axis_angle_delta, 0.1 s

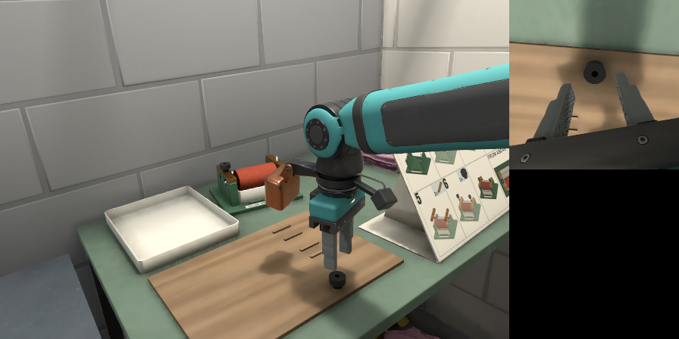R 407 -33 877, 0 0 -100, -21 98 0, 46. Base. Camera 59 404 1256, 74 -57 -36, -64 -77 -8

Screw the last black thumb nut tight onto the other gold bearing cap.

position: 0.1 0.0 -1.6
base: 0.0 0.0 0.0
